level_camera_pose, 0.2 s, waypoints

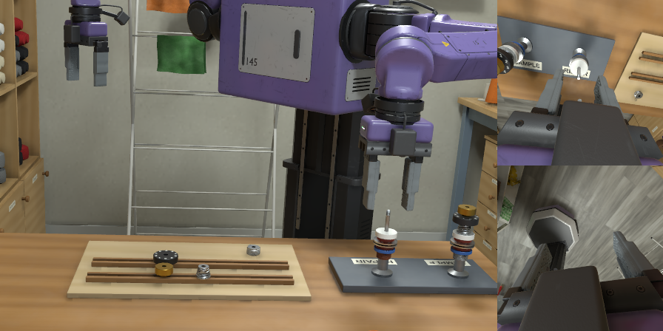R -349 201 1490, 0 100 0, -74 0 68, 94. L 223 289 958, 0 100 0, -100 0 -8, 48. Base. Camera 420, 1 25 97, 100 -5 0
R413550623500600500426500568094 L556572489500600500400500492048 B500500500

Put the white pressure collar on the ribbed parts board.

R413550622 L556581489500600500400500492048
